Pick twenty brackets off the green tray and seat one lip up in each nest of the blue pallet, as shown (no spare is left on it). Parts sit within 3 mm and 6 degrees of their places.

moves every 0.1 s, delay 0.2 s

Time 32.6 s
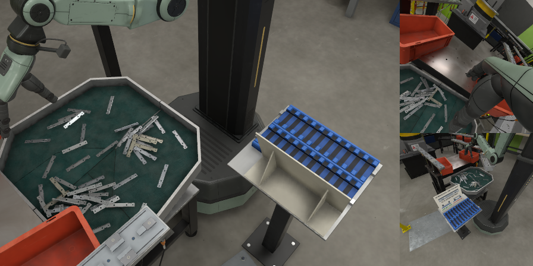C555 R391680390500600500432500427115t519487648i527625649m505626650r484626645e472651465

hold
Rm500498500
Ri497500500m500477498r500488501
Ri495500500m501448482r500451492
Ri493500499m502435455r502430465
Rm502452449r503439438
Rm502479463r504471444
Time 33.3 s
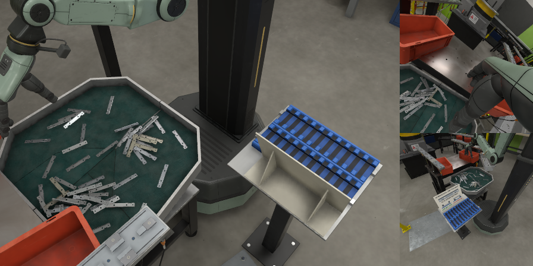C555 R391680390500600500432500427099t519487648i524624649m506587641r483593643e472651465

Rm501495485
Rm501498492
Ri500501500m500500495
R506497495500501500500t500503501i500497500m500500496r500500499
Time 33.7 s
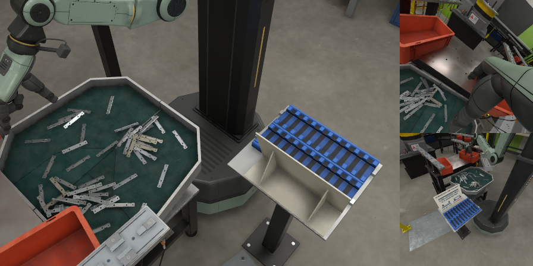C555 R391680390500600500432500427080t520487647i520621650m508553595r487548581e472651465

R515491487500502500500t500507501i500494500
R524486480500504500500t500510501i500491500
R530483475500506500500t500511500i500490500
R534481472500507500500t500510500i500490500
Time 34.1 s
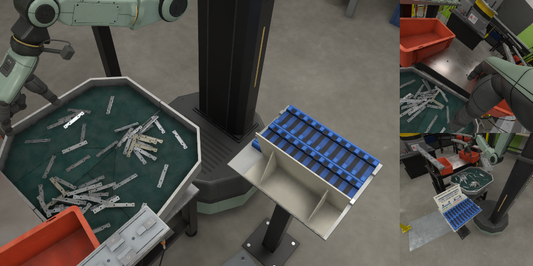C555 R396677386500600500430500428073t520492649i520616650m508552590r487548580e473651464

R535479470500508500500t500511500i500489498
R534480471500507500500t500510500i500489492
R533481472500507499500t500510496i501489487
R529483475500506499500t501511488i502491483
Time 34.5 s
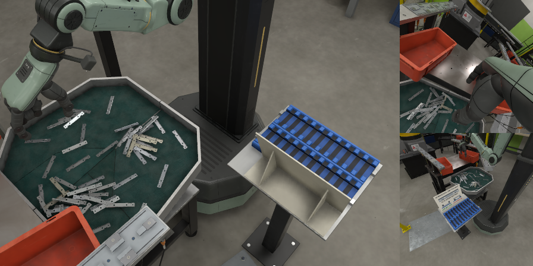C555 R411668374499600500422499437053t520505649i520602649m508552590r487548580e475651460

R525485478500505499500t501510484i502491488
R521488482500503499500t501508484i501491494
R517490486500502500500t501508490i501490498
R511493491t501509496i501490500
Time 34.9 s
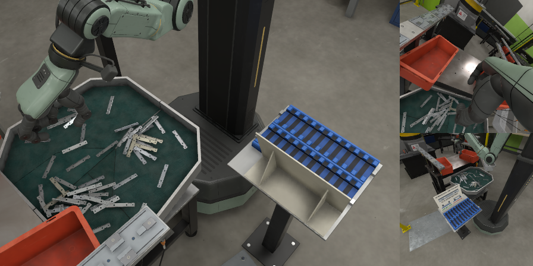C555 R425660362500600500417500444030t521520633i522587631m508552590r487548580e476649450

Rt501510499i501495500
R501500499500500499500i500495500
Rt500505500i500496500
Rt500506500
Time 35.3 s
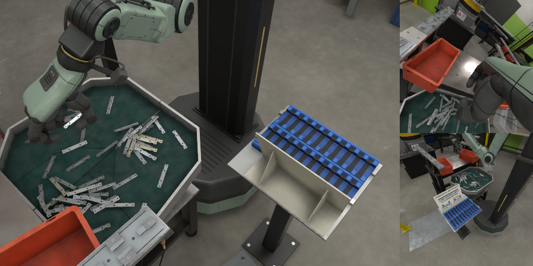C555 R428659360499600500416499445016t522530629i523578631m508552590r487548580e476649448

Rt500498499i500498499
Rt501505497i502491496m500500497r500500498 B496500500
Rt500499500i500499500m500500499r499500500 B486500500
Rt500503500m500500501 B475500500
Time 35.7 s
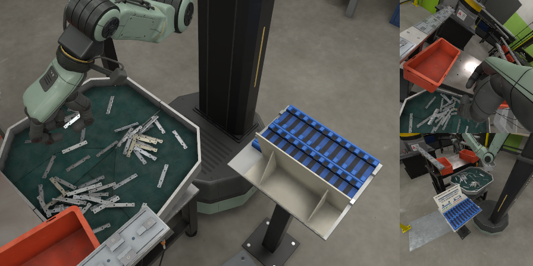C555 R428659360500600500416500445010t522534629i524574630m508552590r487548580e476648448

Rm500500502r500500501 B465500501
Rt500507497i501494497m500500499r500500498 B456500501
Rt499500500i500501500m500501500r501500500 B450500501
Rt500501501m500500501 B446500501
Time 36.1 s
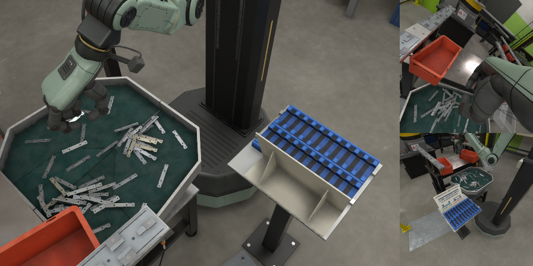C555 R437659369500600500416500445007t523537628i524573630m508552590r486548580e483648455

Rm500500501r500500501 B444500501
B445500500
B448500500
R499500500 B454500501
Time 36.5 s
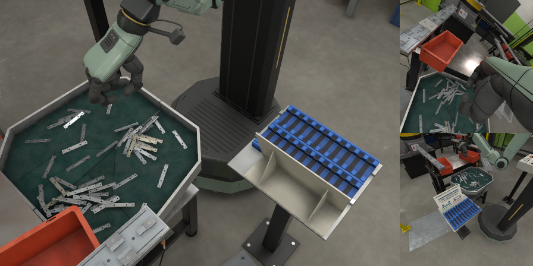C555 R454659387500600500416500445005t522538629i524574630m508552590r487548580e499648473

B462500501
B471500500
B482500500
B493500500
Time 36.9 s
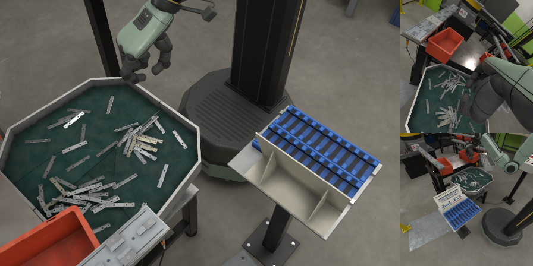C555 R467658402500600500416500445005t522539629i524574630m508552590r486548580e513649488

B501500493
B506500481
B510500468
R499500501 B513500458
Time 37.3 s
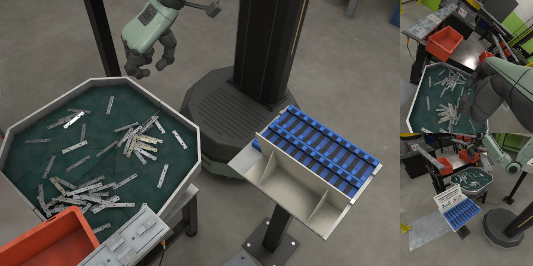C555 R466659404500600500416500446005t522539629i524574630m508552590r486548580e516649491

R498500501 B515499450
B516499444
B516499444
B516499447
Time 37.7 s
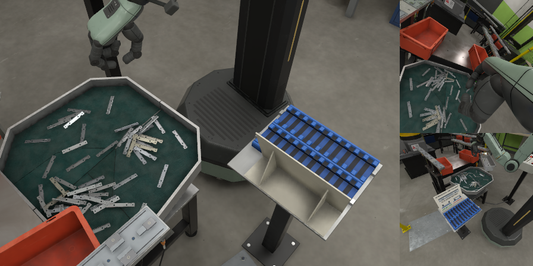C555 R444659412500600500409500459005t522539629i524574630m508552590r486548580e507649491

B514499452
B512499460
B509500471
B505500485
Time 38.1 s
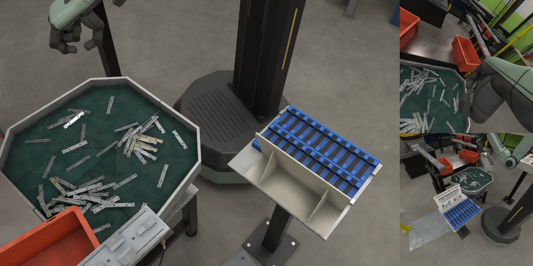C555 R421659424500600500404500473005t522539629i524574630m508552590r486548580e495648492

R502499499
hold
hold
hold
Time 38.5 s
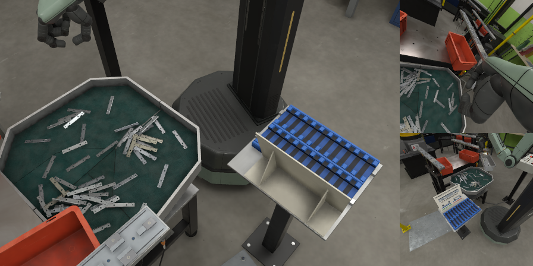C555 R416659427500600500403500477005t522539629i524574630m508552590r486548580e491648493

hold
R500501500
R500504500e500504500
R500508500e500509500
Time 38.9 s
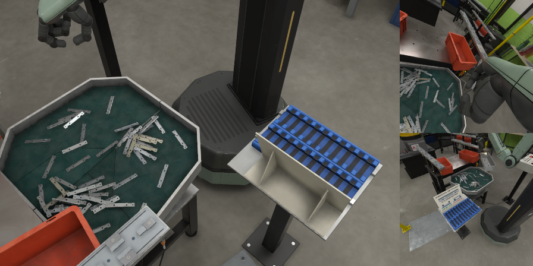C555 R416659427500600500403500477005t522539629i524574630m508552590r486548580e491648493

R500512500e500513500
R500516500e500517500
R500521500e500520501
R500525500e501521502
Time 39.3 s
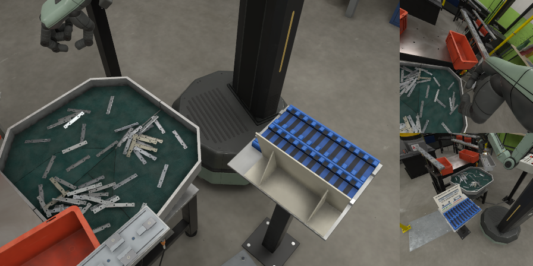C555 R416664427500600500403500477005t522539629i524574630m508552590r486548580e491654493

R500525500e502521502
R500521500e501520501
R500519500e500519500
R500518500e499519499
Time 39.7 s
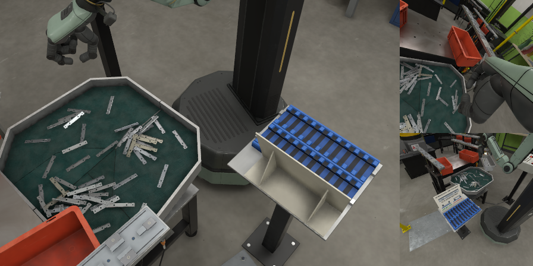C555 R416675427500600500403500477005t522539629i524574630m508552590r486548580e492663494

R500518500e500520500
R500519500e500520500
R500519500e500520500
R500520500e500520500
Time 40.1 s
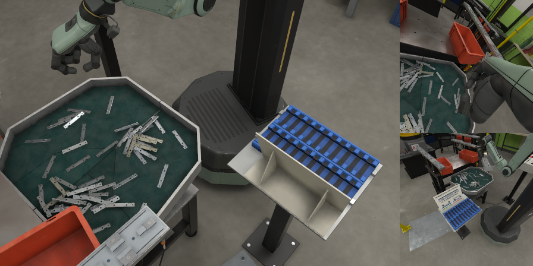C555 R416683427500600500403500477005t522539629i524574630m508552590r486548580e492670494

R500520500e500520500
R500520500e500520500
R500519500e500520500
R500520500e500520500
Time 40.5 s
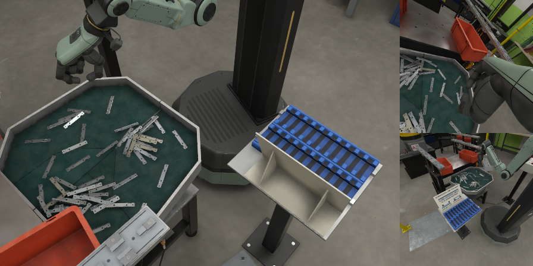C555 R416692427500600500403500477005t522539629i524574630m508552590r486548580e492679494

R500519500e500520500
R500519500e500520500
R500519500e500520500
R500519500e500520500
